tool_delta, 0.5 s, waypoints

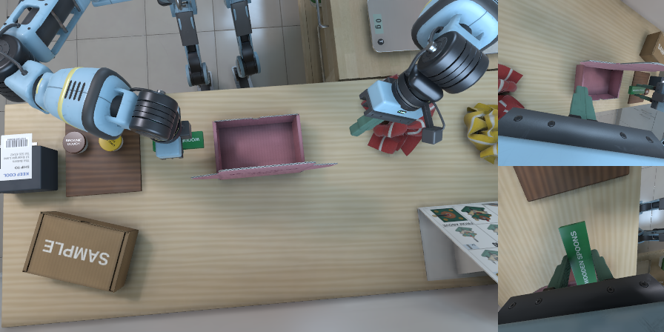R -157 745 152, -1 100 -1, -9 1 100, 39. L 235 635 155, -39 88 -28, -92 -40 3, 0. Base. Camera 860, 2 99 12, 100 -2 0

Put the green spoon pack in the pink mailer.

R313502514500499500498 L500500500500500500501 B500500500
